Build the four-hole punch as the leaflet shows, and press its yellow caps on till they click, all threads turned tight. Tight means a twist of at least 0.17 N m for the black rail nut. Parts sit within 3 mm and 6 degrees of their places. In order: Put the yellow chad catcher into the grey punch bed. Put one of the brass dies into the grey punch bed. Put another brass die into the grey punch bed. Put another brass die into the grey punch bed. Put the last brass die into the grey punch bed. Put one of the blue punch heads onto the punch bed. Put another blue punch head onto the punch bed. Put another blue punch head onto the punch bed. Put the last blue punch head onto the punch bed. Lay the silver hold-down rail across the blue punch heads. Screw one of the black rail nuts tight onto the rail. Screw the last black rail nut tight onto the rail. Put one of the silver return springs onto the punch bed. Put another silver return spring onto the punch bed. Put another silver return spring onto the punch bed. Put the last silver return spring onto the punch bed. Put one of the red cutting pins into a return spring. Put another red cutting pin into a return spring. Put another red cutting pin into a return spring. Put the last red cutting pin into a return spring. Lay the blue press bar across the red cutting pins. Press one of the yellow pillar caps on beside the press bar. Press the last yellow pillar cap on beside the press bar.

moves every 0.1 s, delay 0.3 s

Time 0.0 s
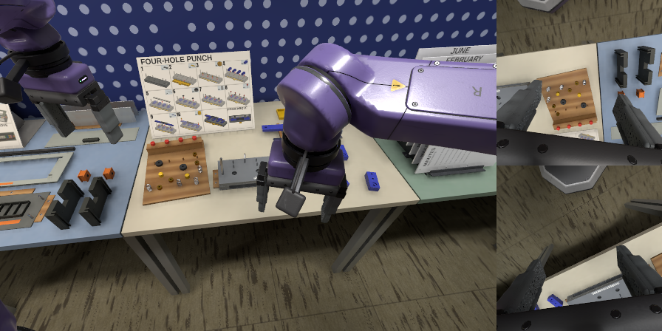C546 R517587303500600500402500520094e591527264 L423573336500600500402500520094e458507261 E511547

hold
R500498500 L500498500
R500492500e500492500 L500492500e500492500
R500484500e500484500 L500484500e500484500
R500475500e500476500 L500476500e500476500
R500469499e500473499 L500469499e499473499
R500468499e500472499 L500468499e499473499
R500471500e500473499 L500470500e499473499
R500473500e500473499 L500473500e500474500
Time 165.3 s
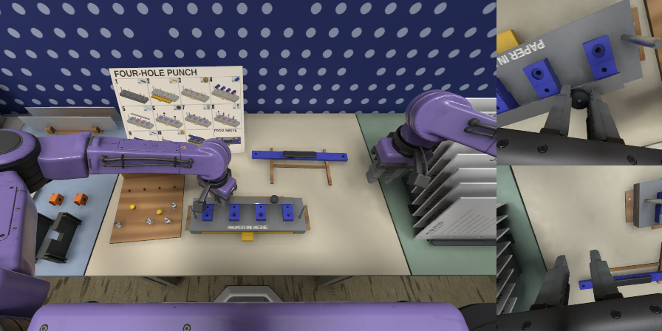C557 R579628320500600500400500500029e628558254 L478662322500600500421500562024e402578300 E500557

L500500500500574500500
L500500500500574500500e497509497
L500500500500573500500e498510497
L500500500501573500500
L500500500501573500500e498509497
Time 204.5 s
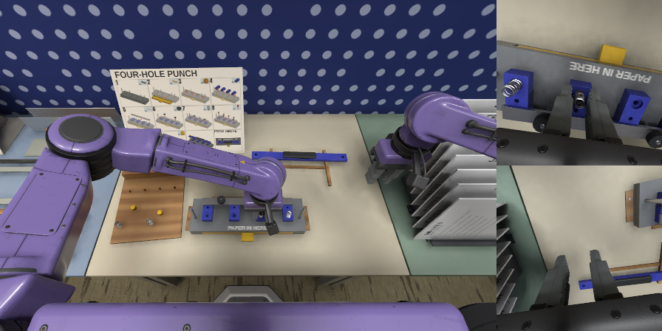C557 R579629321500600500400500500029e628558255 L508665311500600500400500501021e429579308 E500557

L485477500e483486499
Re500501500 L470477499e469484495
L453481499e454484491
L442483499e444487485
L435486499e439488478
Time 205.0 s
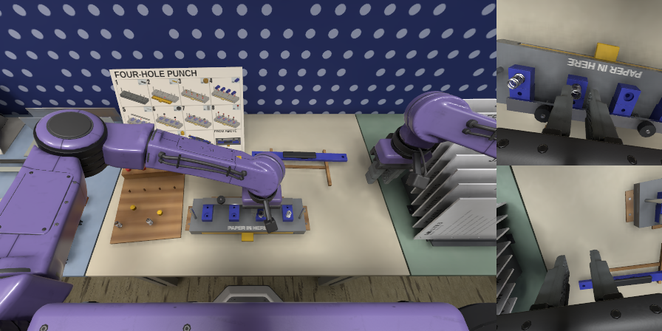C557 R579629321500600500400500500029e628558254 L505659311500600500400500500021e427576308 E500557

L433485499e438488472
L433486498e439489466
L434488498e440492460
L433493498e444497455
L433498499e449503451
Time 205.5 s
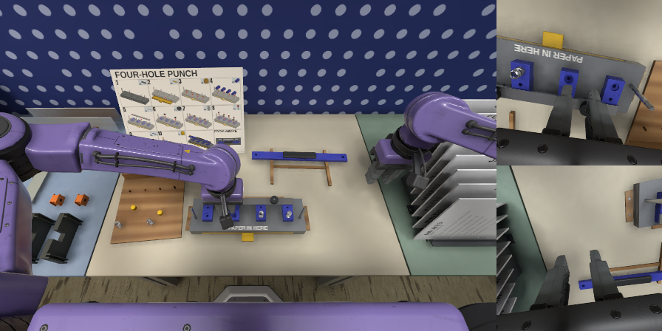C557 R579629321500600500400500500029e628558254 L478652311501600501400501501021e398570298 E500557

L433508499e453506448
L435518498e461512450
L438528498e470515452
L441534498
L444537499
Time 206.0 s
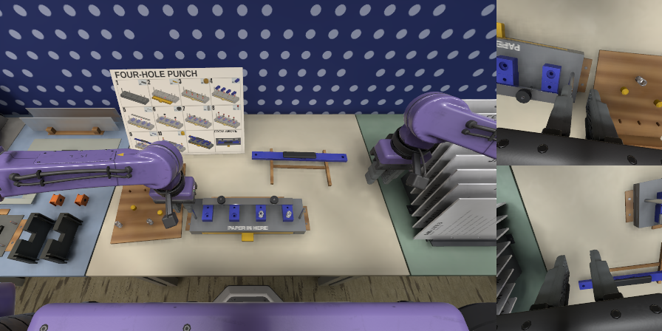C557 R579629321500600500400500500029e628558255 L450652311501600500400501500021e376571278 E500557

L448536499
L458530499
L469521499
L483512499
hold
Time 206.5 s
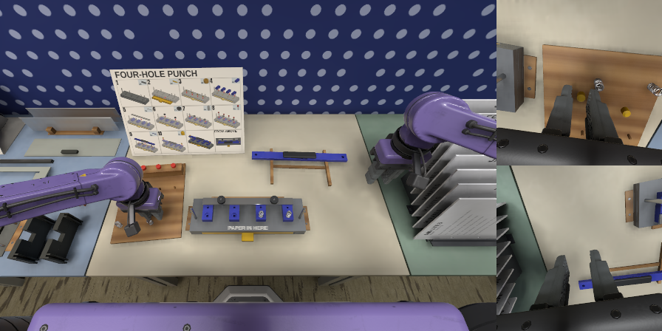C557 R579629321500600500400500500029e628558255 L428665310501600500400501501021e369575264 E500557

hold
hold
L500507500
L500514500
L500519500
L500518500
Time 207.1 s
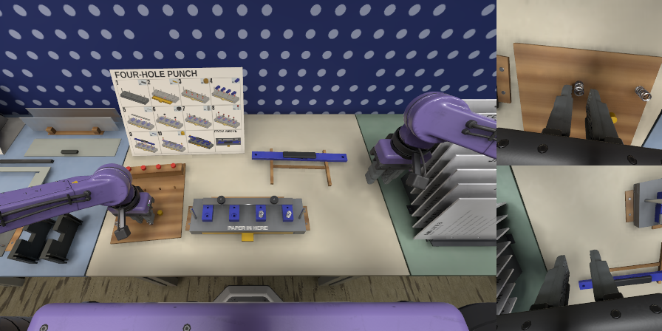C557 R579629321500600500400500500029e628558255 L422670310500600500400500501021e367576259 E500557

L500513499
hold
hold
hold
L500499500500500500479
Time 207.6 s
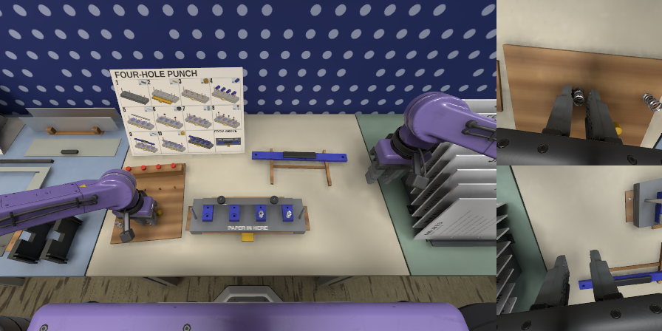C557 R579629320500600500400500500029e628558254 L422676310500600500400500500021e368577262 E500557

hold
hold
hold
L500500500
hold
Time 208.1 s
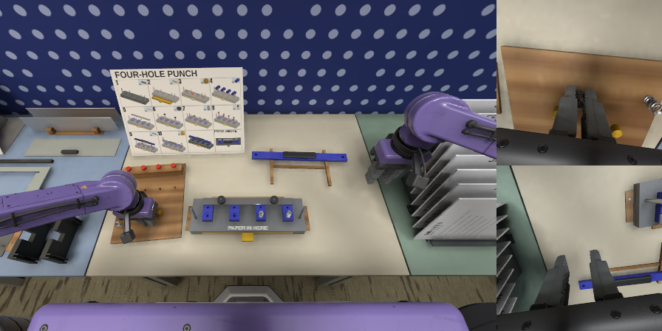C557 R579629321500600500400500500029e628558255 L422676310500600500400500501012e368577262 E500557

hold
L500492500
L502482500
L510472500
L521467501
L535465501e506496515
L545464501e510495525
L550464501
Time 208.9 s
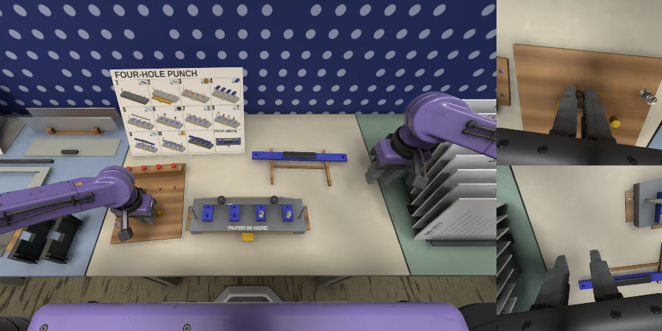C557 R579629321500600500400500500029e628558255 L424670310500600500400500500012e368576261 E500557

L551464501
L552464501
L553467501
L556479501500500500500e534488545
L559494501e543495548
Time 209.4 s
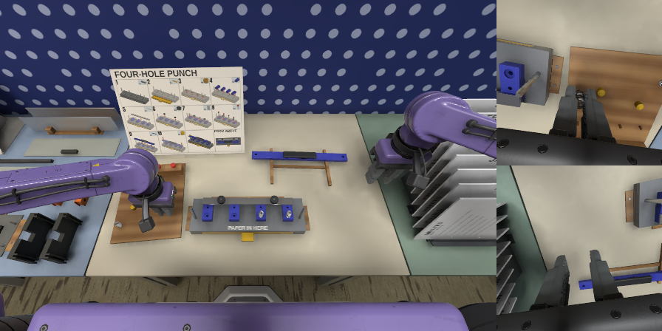C557 R579629321500600500400500500029e628558255 L445653310500600500400500500012e374571274 E500557

L561510501e547505547
L560519502e550510543
L557523501e551513537
L553523501e550513531
Re501502499 L543519501e540513522
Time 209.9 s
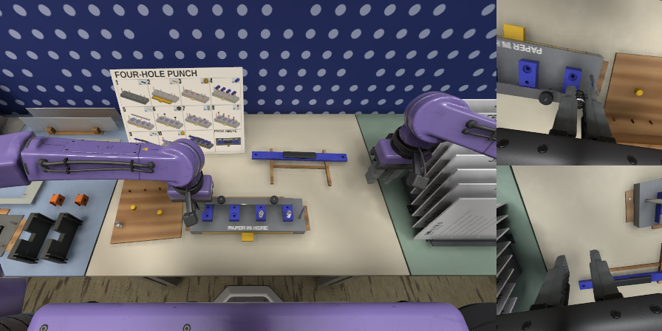C557 R579629321500600500400500500029e628558254 L470651311499600500400499500012e392569294 E500557

L532514501
L518508501
hold
hold
hold
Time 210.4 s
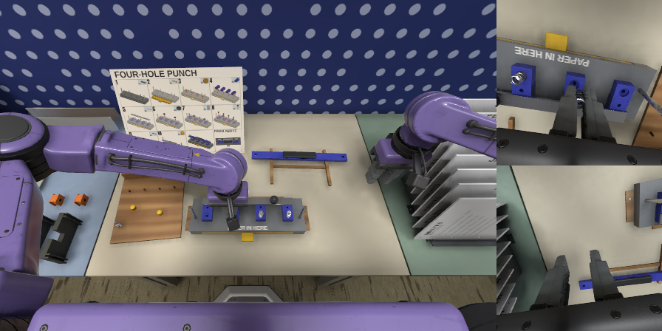C557 R579629320500600500400500500029e628559254 L487658311499600500400499500012e407573303 E500557

hold
L500506499
L500511498
L499514498
L499513500
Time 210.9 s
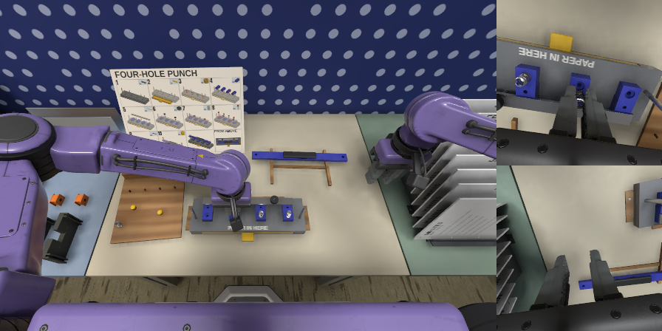C557 R579629321500600500400500500029e628559255 L488658311500600500400500500012e409574304 E500557

L499512500
L500510500
hold
hold
hold
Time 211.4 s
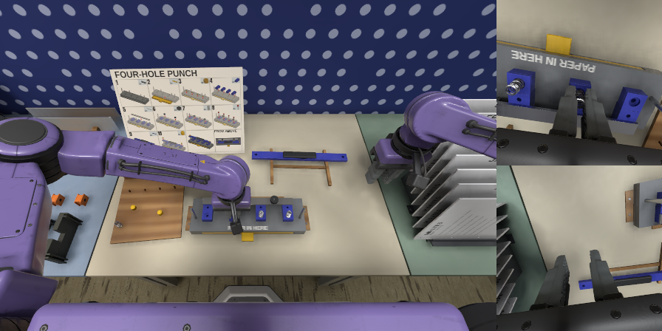C557 R579629321500600500400500500029e628559254 L487664311500600500400500500012e410576304 E500557

hold
L500500500500500500510
L500500500500500500509
hold
hold
L500495500e497500499
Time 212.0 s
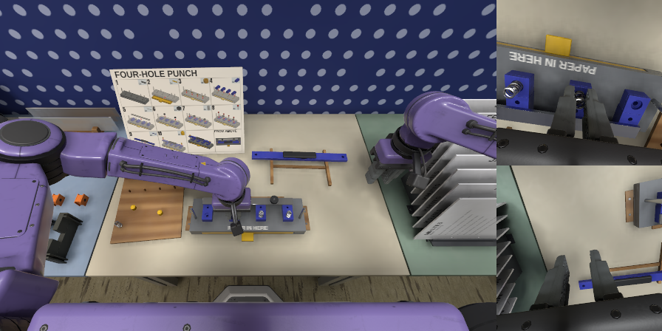C557 R579629321500600500400500500029e628559254 L488665311500600500400500500022e411577304 E500557

L500486500e496495499
Re500498500 L491476500e486488496
L476470499e473482489
L459469498e458479479
L446473498e449483470
L438478497500500500500e444487461
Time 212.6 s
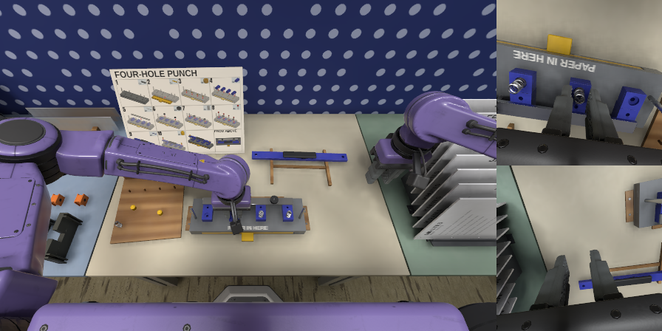C557 R579629320500600500400500500029e628559254 L487661311500600500400500500021e409575304 E500557

L435485497e442493453
L433493497e445499447
L432503497e451504444
L433511497e458509443
L434517497e467511444
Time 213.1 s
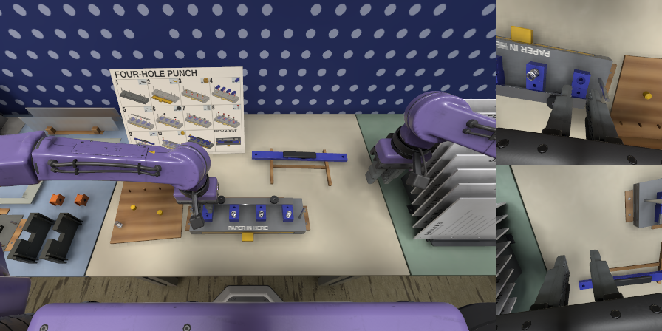C557 R579629321500600500400500500029e628558254 L466650310501600501400501500021e388569290 E500557

L435522497
L435524497
L435526497
L436525497
L437525497
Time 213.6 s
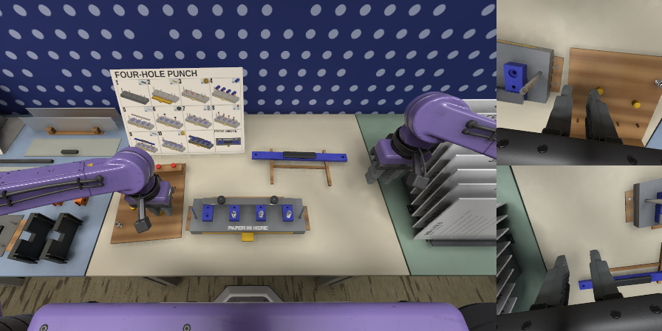C557 R579629321500600500400500500029e628558255 L438654309501600501400501501021e370572266 E500557

L438524497
L446521498
L457516498
L472510499
hold
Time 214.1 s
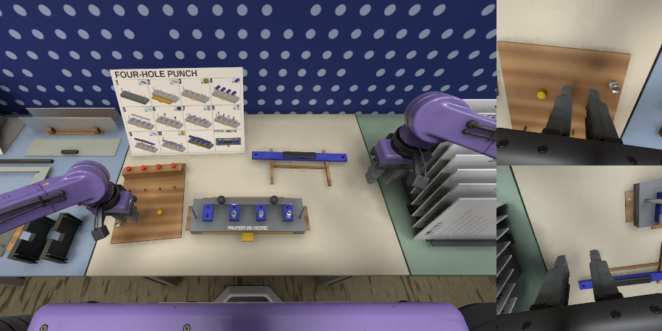C557 R579629321500600500400500500029e628558255 L408666308501600500400501501021e364575245 E500557

L495502500
hold
hold
hold
L501507500
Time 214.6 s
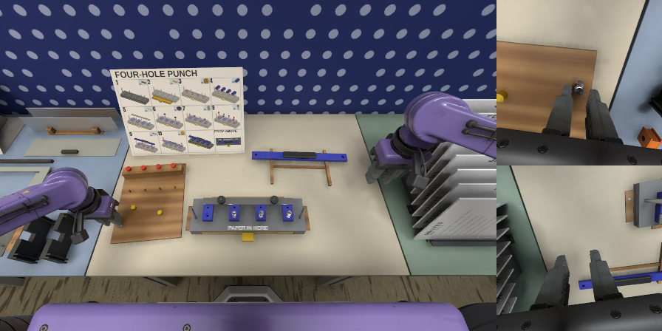C557 R579629321500600500400500500029e628558255 L399669308500600500400500501021e364576242 E500557

L501514500
L501519500
L500519500
L500513500
hold
hold
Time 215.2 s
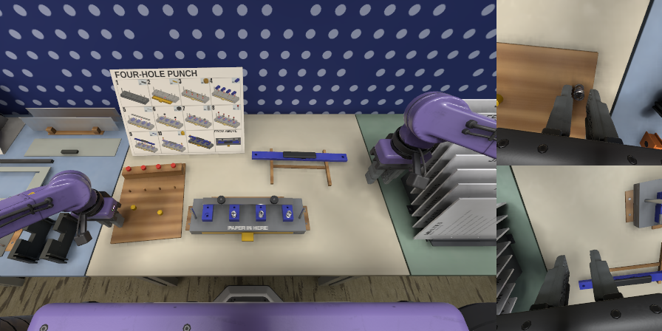C557 R579629321500600500400500500029e628558255 L399673308500600500400500501021e364576244 E500557

hold
L500500500500500500479
hold
hold
hold
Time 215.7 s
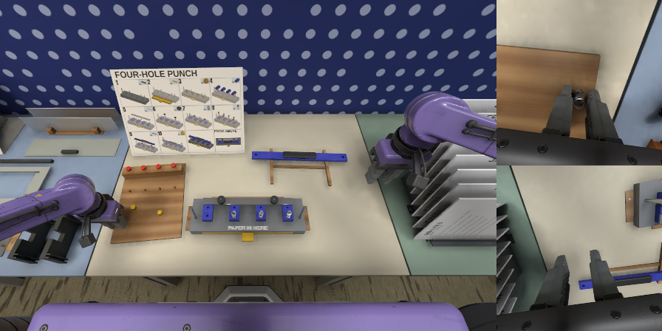C557 R579629321500600500400500500029e628558255 L399677308500600500400500501021e364576246 E500557

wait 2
L500490500
L502481500
L514473501
L530472501
L546472502
L556474503
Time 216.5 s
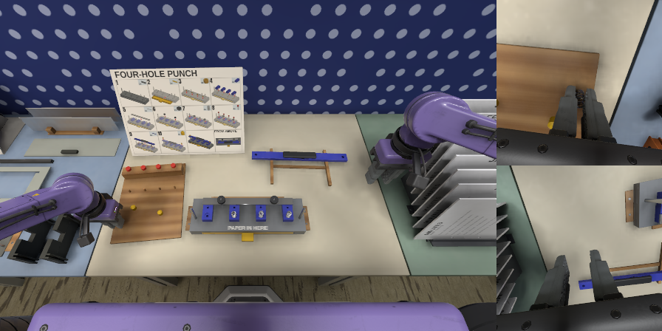C557 R579629320500600500400500500029e628558254 L399673308500600501400500501012e364576243 E500557

L561474504
L563474504e510495542
L563474503e515495545
L563475502e518494549
L563475502e524490552
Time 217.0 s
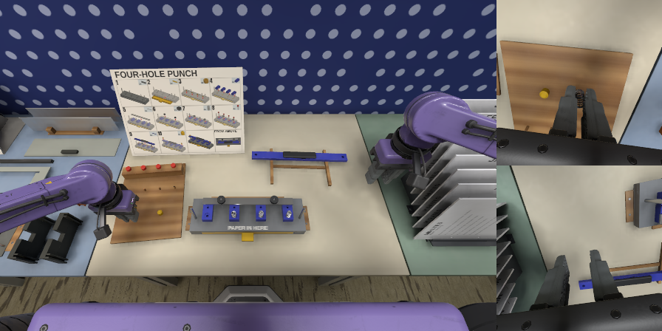C557 R579629321500600500400500500029e628558255 L417662309500600500400500500012e365574251 E500557

L563476503e529488554
L565479503e535487555
L564486504e541489554
L558504503e543498549
L547521503e538509539
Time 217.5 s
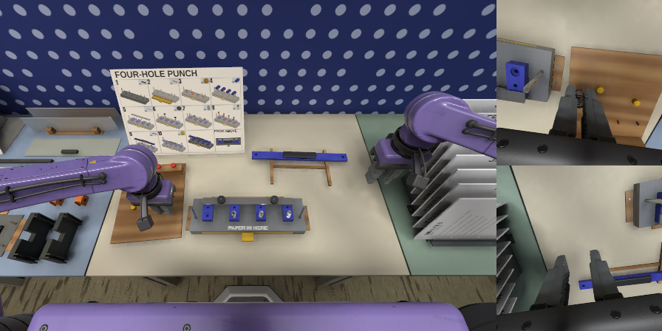C557 R579629321500600500400500500029e628558255 L444651310499600500400499500012e373571273 E500557

L530531501
L514530501
L503520500
hold
hold
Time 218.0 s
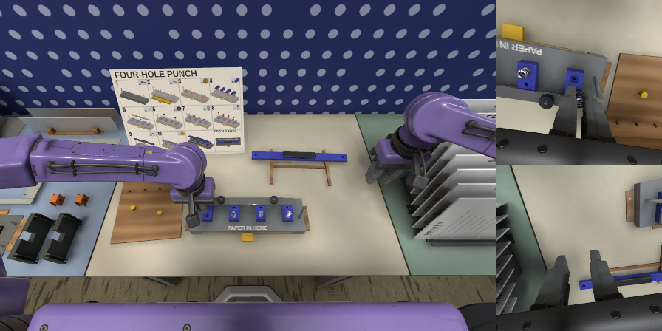C557 R579629321500600500400500500029e628558254 L466654311499600500400499501012e390570292 E500557

hold
hold
L500506501
L499511500
L499515500
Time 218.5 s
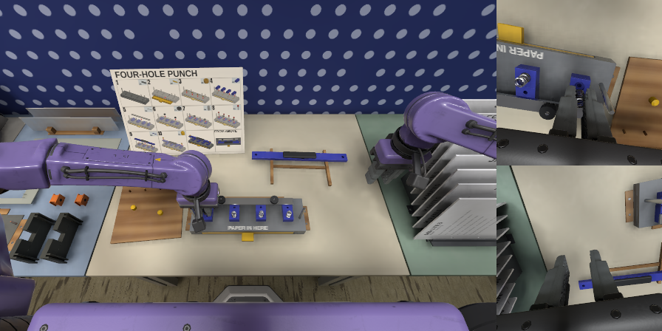C557 R579629321500600500400500500029e628558255 L468659311500600500400500501012e391573294 E500557

L499514500
L500512500
L500509500e501508500
L500505500
L500502500
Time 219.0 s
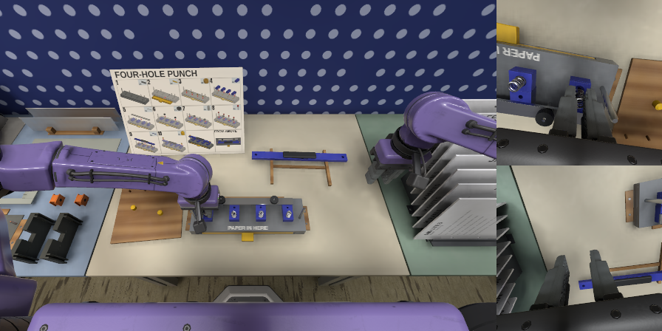C557 R579629321500600500400500500029e628558255 L467663311500600500400500501012e392575294 E500557

hold
hold
L500500500500500500510
L500500500500500500508
hold
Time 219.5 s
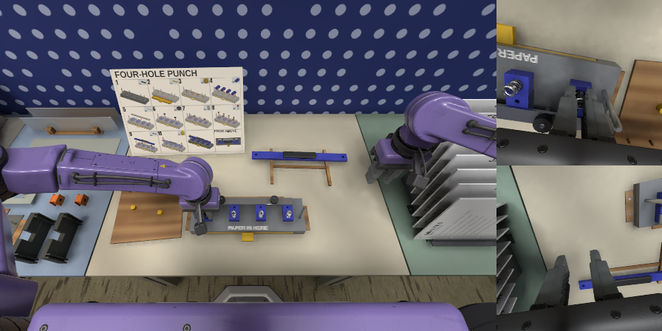C557 R579629321500600500400500500029e628558255 L468665311500600500400500501012e392577294 E500557

hold
L500495500
L500486500
L500474500
L500465500
L496464505499500500503e493484494
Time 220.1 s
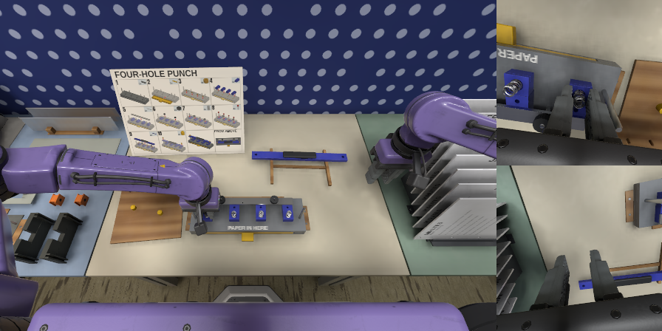C557 R579629321500600500400500500029e628558254 L468664311500600500400500501020e392576294 E500557

L489469515
L479482528
L469496541500500500500
L463509549e490507491
L460515553e492511494
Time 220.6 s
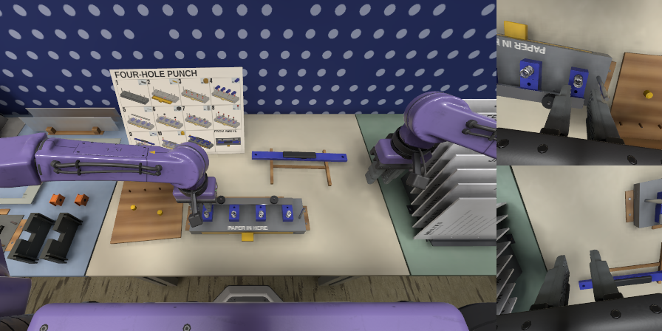C557 R579629321500600500400500500029e628558255 L465651314500600500400500501023e388569291 E500557

L460518554e497511497
L460518554e501510501
L460519553e505512504
L461518552e508513507
L466516546e509511507
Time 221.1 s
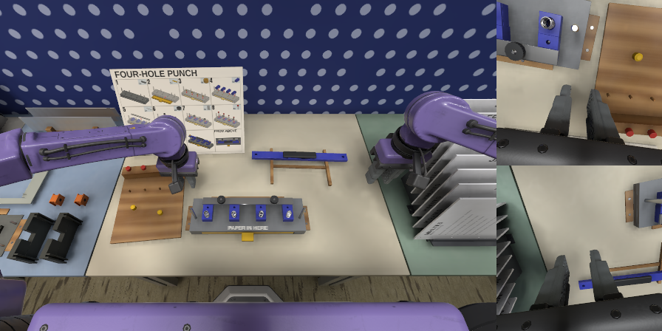C557 R579629321500600500400500500029e628558254 L452654333500600500400500501023e386572289 E500557

L473513536e508510506
L483508523
L492504512
hold
L500500501
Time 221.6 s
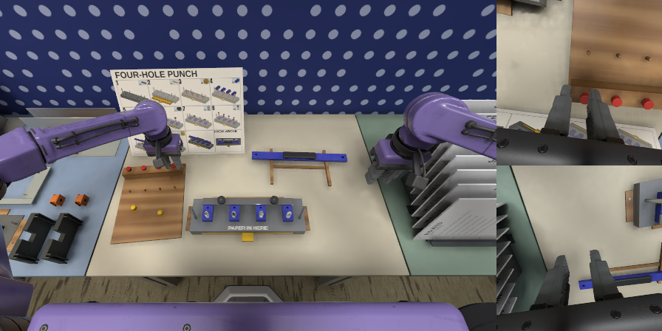C557 R579629320500600500400500500029e628558254 L436662355501600499400501500023e389578291 E500557

hold
hold
L500508500
L500515500
L500520499
L500518500
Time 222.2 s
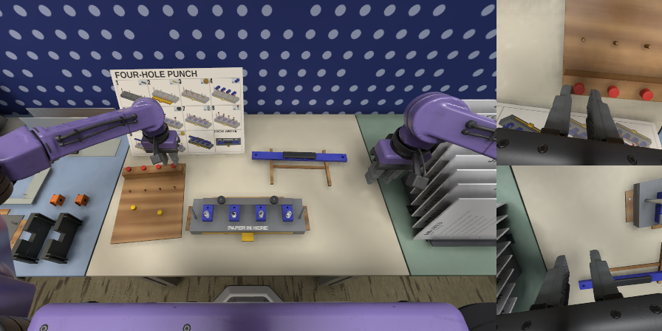C557 R579629321500600500400500500029e628558255 L434663357500600500400500500023e390578292 E500557

L500512499
hold
L500501500
hold
hold
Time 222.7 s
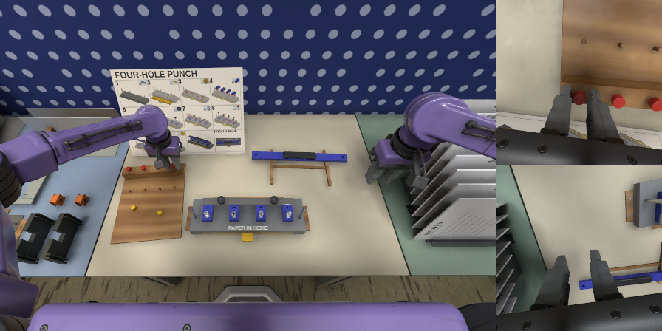C557 R579629321500600500400500500029e628558254 L434669356500600500400500500023e391580293 E500557

L500500500500500500477
hold
hold
hold
hold
hold
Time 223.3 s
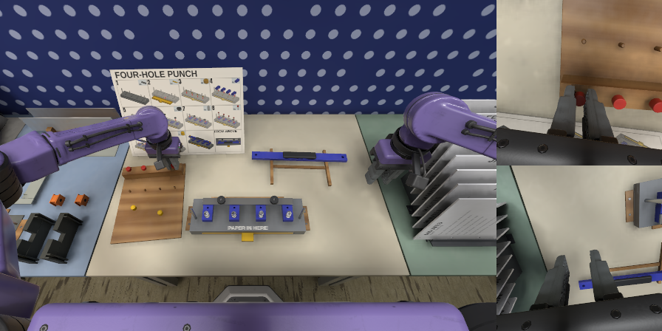C557 R579629321500600500400500500029e628558255 L434670356500600500400500500014e391580293 E500557

L500491500
L500481500
L500469500e493487496
L504465498e493487495
L519470491
L536480483
L550489476
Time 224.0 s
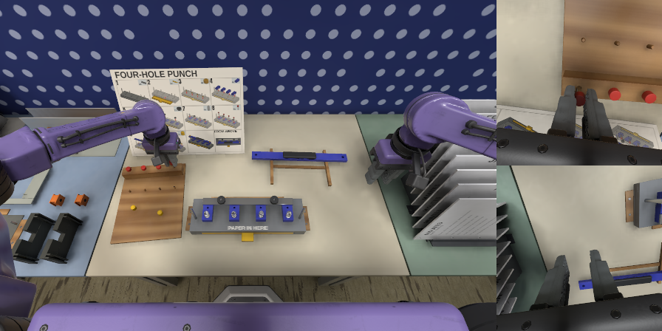C557 R579629321500600500400500500029e628558255 L435661356500600500400500500014e389577292 E500557

L556492473e516494513
L559492472e518495514
L559492471e521496515
L559492471e525495516
L559492471e528495517
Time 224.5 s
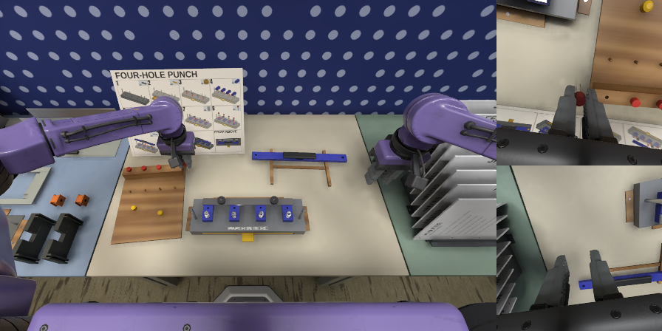C557 R579630321500600500400500500029e628558255 L451656348500600500400500500014e392573294 E500557

L559493471e532493517
L559493471e535494517
L559493471e538493516
L559493471e541496515
L559493471e544494513
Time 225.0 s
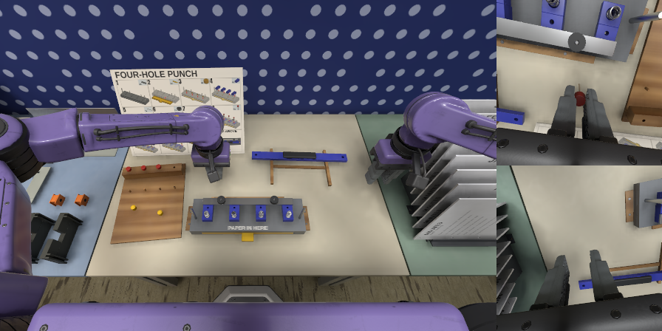C557 R579629321500600500400500500029e628558255 L477652336500600500400500500014e403571301 E500557

Re500501500 L559493471e547496512
L559493471e550497509
L559493472e551497506
L557494472e552499503
L554495473e549500500
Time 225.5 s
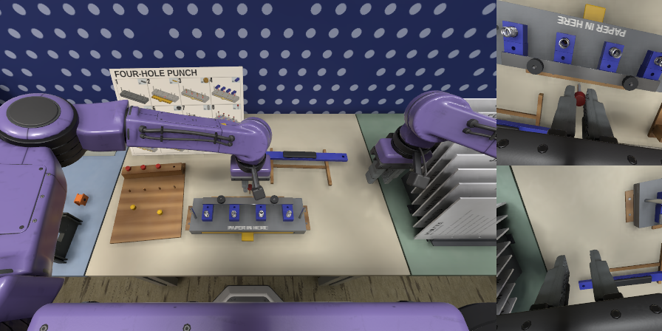C557 R579629320500600500400500500029e628558254 L502648323500600500400500500014e422568307 E500557

L544496478
L532497484
L518498491
hold
hold
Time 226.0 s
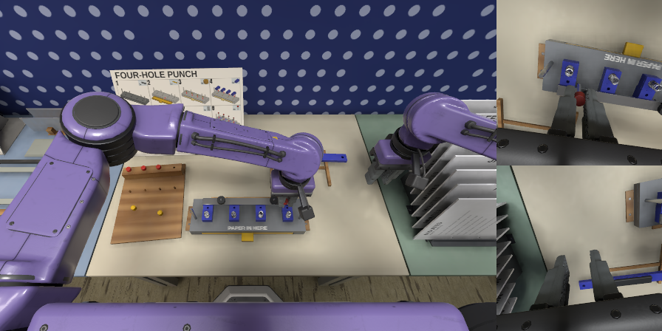C557 R579630321500600500400500500029e628559255 L524647312499600500400499500014e443568309 E500557

hold
hold
Re501506498 L500507500
L500515500
L500523500500500501500
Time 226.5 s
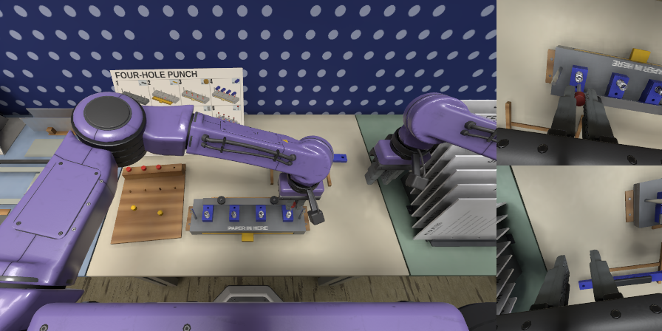C557 R579630321500600500400500500029e628559255 L528647311500600500400500500014e447568308 E500557

L500525500
L500524499e504514500
Re500501500 L500520500501500500500e502514500
L500515500
L499512500
